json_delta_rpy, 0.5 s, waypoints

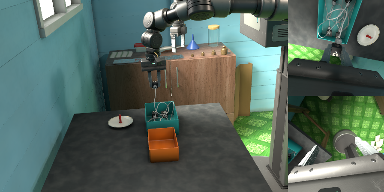R 470 -170 253, 0 0 -100, -52 -86 0, 110. L 633 168 176, -1 0 -100, 100 -3 -1, 27. Base. Camera 702 1538 685, -1 -92 -38, -100 4 -8

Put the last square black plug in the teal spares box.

{"right": {"position": {"x": -0.3, "y": -0.2, "z": 0.2}}, "left": {"position": {"x": 11.6, "y": 7.8, "z": -113.2}, "rotation": {"roll": 0.4, "pitch": 0.0, "yaw": 0.0}, "grip": 0.00}, "base": {"forward": 0.5, "left": 0.0, "turn_left": 0.0}}
